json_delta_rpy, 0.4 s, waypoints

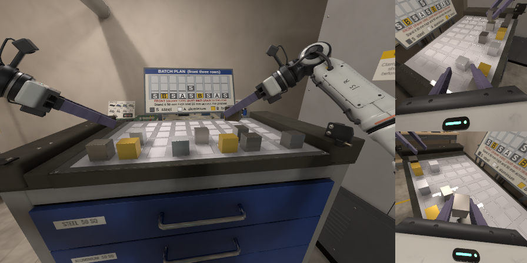R 650 -100 356, 36 72 -59, 90 -44 2, 42. L 555 287 344, 58 -58 -57, -71 -71 0, 60. Base. Head 2 19. Camera 164 2 447, 94 3 -33, 3 -100 0

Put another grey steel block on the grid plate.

{"right": {"position": {"x": -76.7, "y": 83.9, "z": -9.6}, "rotation": {"roll": -0.9, "pitch": 1.3, "yaw": 28.2}, "grip": 0.25}, "left": {"position": {"x": -1.2, "y": 0.4, "z": 0.4}, "rotation": {"roll": 0.0, "pitch": -0.1, "yaw": 0.0}}, "head": {"pan": -0.1, "tilt": 0.0}}
